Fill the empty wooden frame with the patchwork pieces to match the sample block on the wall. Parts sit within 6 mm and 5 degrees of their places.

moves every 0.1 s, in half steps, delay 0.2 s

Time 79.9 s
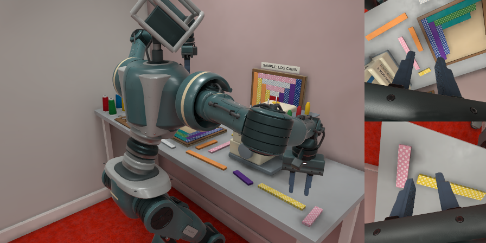C521 R587632430500600500407500536032e540554375 L505565563500600500495500600032e449529609

B503479500
B502483500
B502487500
B502491500
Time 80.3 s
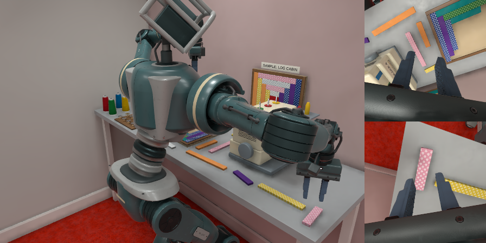C521 R593632425500600500407500536032e545554370 L511565557500600500495500600032e454529604

B501495500
hold
hold
hold
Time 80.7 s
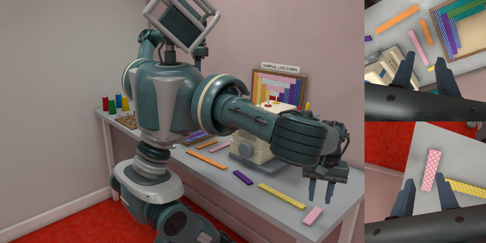C521 R595632422500600500407500536032e548554367 L514565555500600500495500600032e457529601

hold
L510522480501506498500
L520548461502514494500
L533570442503528488500
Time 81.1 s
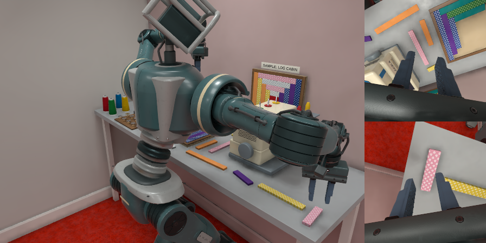C521 R595631422501600500407501536032e548554367 L514566555500600500496500600032e457529601

L540584430502538484500e567510495
L544590425503546482500e577512493
L545590421502550479500e585520487
L545590417499550476500e586528486
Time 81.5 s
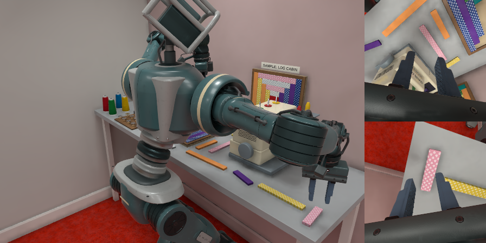C521 R595631422501600500407501536032e548554367 L521581541509600501518497598032e468530601

L544590414495552476500e588540480
L545588412494552478500e590550476
L545584412492550477500e584556470
L546584409489550478500
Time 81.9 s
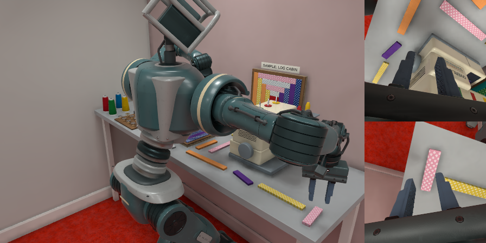C521 R595631422501600500407501536032e548553367 L531603521526596492556492582032e492539595

L545584411489548480500
L541580417490542483500
L536576424488536487500
L530568439491526490500
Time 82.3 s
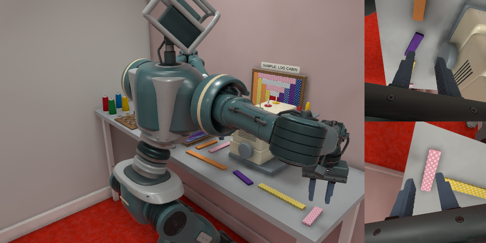C521 R595631422501600500407501536032e548554367 L540619504532592477578488562032e505550590

L523558455494516493500
L513534475
L505512493
hold
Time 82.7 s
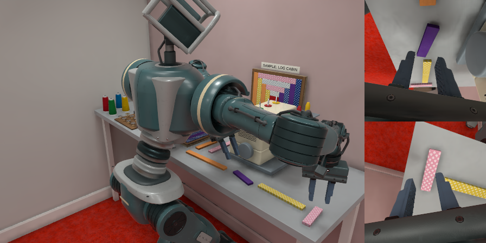C521 R595631422501600500407501536032e548554367 L545633492533588466586486548032e514563582

hold
L500500500
hold
L508510492
L519526480
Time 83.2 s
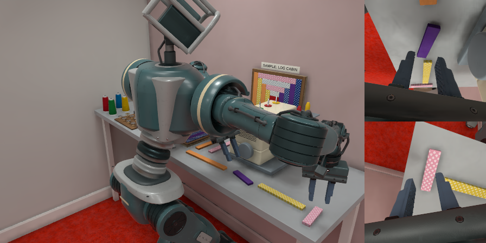C521 R595631422501600500407501536032e548554367 L545633492533588466586486549032e514564582

L528538473500498500500
L531544472
L528544473
L523542475
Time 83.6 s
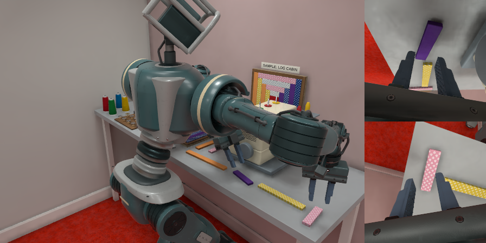C521 R595631422501600500407501536032e548554367 L550641487533588466586486549032e519570576

L516536483
L508526492
L503516499
hold
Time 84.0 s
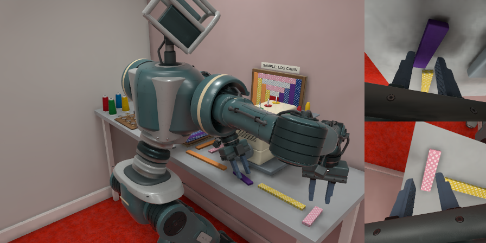C521 R595631422501600500407501536032e548554367 L554648483533588467586486549032e521575571

hold
hold
L500500500500500500468
hold
hold
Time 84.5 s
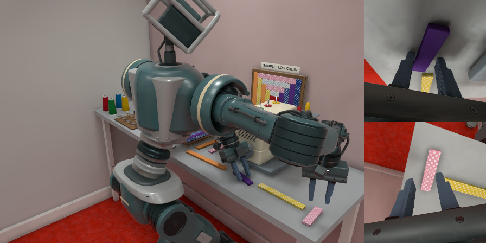C521 R595631422501600500407501536032e548554367 L554649483534588466586486549032e521576571

hold
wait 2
L500492500
L500480500
R506502507 L492466508
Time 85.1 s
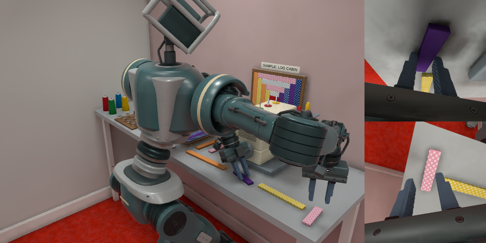C521 R595631422501600500407501536032e548554367 L554649483534588466586486549024e521576571

R513504521500504500500 L479456519
R520506534500508500500 L468442536502498501500
R527506544501514503500 L462430549501494503500
R530506549501518503500 L461420558501490503500
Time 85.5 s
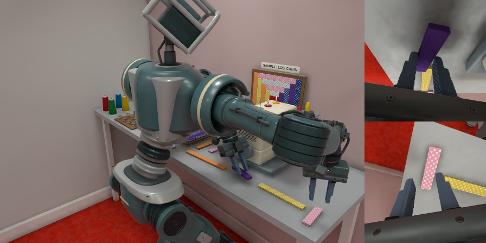C521 R597632425500600500408500538032e554555369 L551641486534588467586486549024e518569576

R532506554501524503500 L462414566502488505500
R533506557503528503500 L463412574502484505500
R534506559503530503500 L466412577502480505500
R534506559503530503500 L468414582501476507500
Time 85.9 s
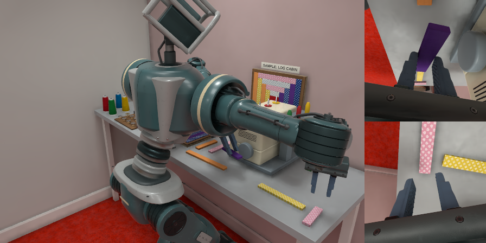C521 R604634436498600501414498552032e567559375 L543623499534589470582487556024e507555588

R534506559504528502500 L471418587501472507500
R534506559504526502500 L472424594501468507500
R534506559503522503500 L473434602501462509500
R537506558501518503500 L471450612501454509500
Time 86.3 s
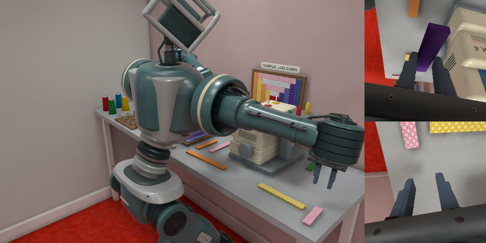C521 R610635448497600504426495567032e576562381 L537607515535591477572490568024e492545597

R537506556502514501500 L471472618499446508500
R538508555502512501500 L473496623497442507500e384514519
R538510555504510502500e538506550 L477518620498440506500
R537510558e536506554 L483536616498436504500
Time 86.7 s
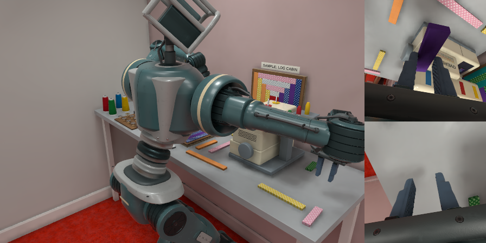C521 R619637462495600506438492578032e588567394 L530596541536593489542494591024e461543606

R532510559502502501500 L485552611497436503500
R525514560 L487562609497438503500
R518514561502498501500 L489568606497438501500
R510516565503496499500 L490576602499438497500
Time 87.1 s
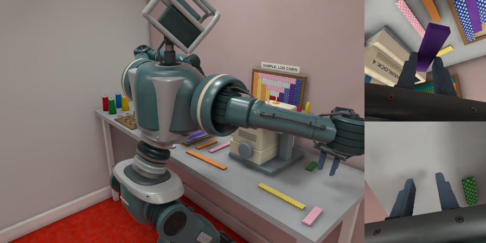C521 R626639474494600507441490580032e596570406 L526605566535594503497497600024e444551607

R503518566501492498500 L486580596500442496500
R498518562500490500500 L479580587500450494500
R493518558500490500500 L472578577502460490500
R492516551500492500500 L464568561505472489500
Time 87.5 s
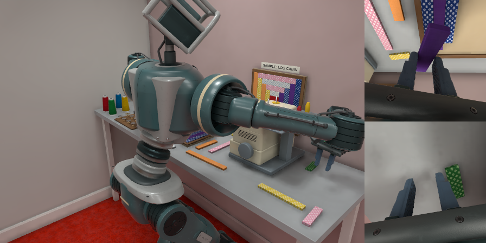C521 R628643489494599508437490577032e600573418 L523621587532593517455499589024e436559606

R491514544500492500500 L460556544507484488500
R492508529 L469538524508492490500
L484516508
R499500502 L497502501
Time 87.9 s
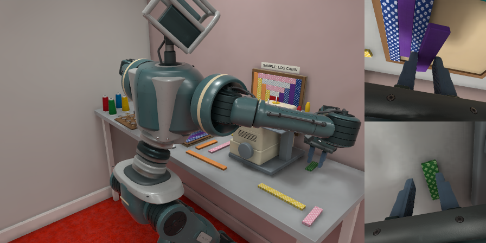C521 R626646499493599507433490573032e602575427 L515635599535590527439500579024e426564603

hold
R500500500500498500500
R500500500
L500500500
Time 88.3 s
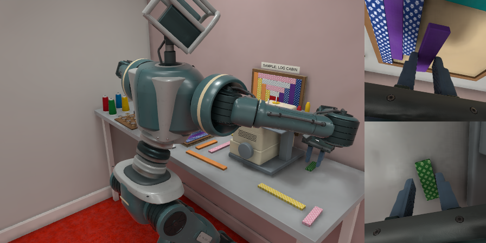C521 R625647500493599507433490573032e602576427 L514636599536589528439500579024e426564603

R504506506 L500510500500496500500
R509514515501496498500 L498530499499486502500
R510520517 L498540499499486502500e526504511
R505520509502498501500 L498534499499492502500
